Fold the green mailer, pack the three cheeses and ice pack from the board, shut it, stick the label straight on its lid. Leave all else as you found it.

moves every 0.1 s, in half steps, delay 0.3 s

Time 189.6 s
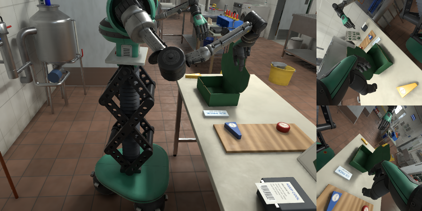C529 R590577486514599500498500600028t515517624i515577625m507543574r490540566l478540559e515562439 L572578624524597503485501599052t515487624i521420625m504420625r488419621l473418610e485562664

hold
R499500498
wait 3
Rt500499500i500502500
Rt500493501i501509501m499501511r500499505l501499501
Rt500483501i503519501m498509531r499501525l502497513
Rt500476499i505521500m498537546r497527550l499509538
Rt500478498i505518498m498559537r497556549l493541546
Ri503511498m500552518r499558527l492564527
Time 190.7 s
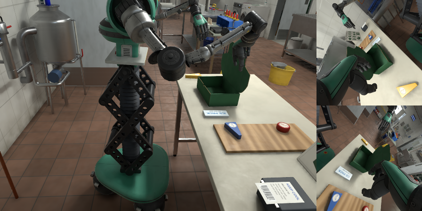C529 R589577485514599500498500600041t515510625i516587626m506544588r490538575l480538563e514562439 L572578624524597503485501599052t515487624i521420625m504420625r488419621l473418610e485562664

Rm500525502r500540505l492552505
Rm500509499r500519498l499524495
Rl501507497
Rr500503499l501505497
R500502500 L500502500
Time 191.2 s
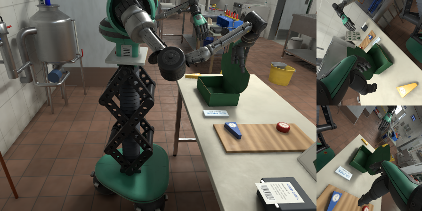C529 R589577485514599500498500600096t515488623i521606624m504603625r488604623l471600605e514562439 L572578624524597503485501599052t515487624i521420625m504420625r488419621l473418610e485562664

R500512500e502514503 L500512500e503516498
R500526500e504530502 L500526500e505534496
R500540500l501500500e506546501 L500540500e506550495
R502548499501500502500e504552499 L500548500e504556495
R500556500e503554500 L500554500e504558495
